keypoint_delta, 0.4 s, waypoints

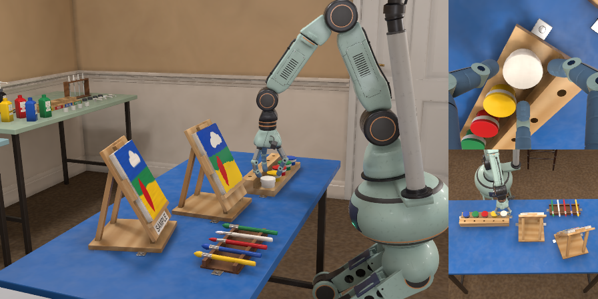R 142 532 1741, 1 100 0, -93 1 36, 61, tips 0 -39 146, 34 19 146, -34 19 146. Base. Camera 608, 0 25 97, 100 1 0

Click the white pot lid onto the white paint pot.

R499498500495499502507499497t500505500i495497500m505497500 B499500500
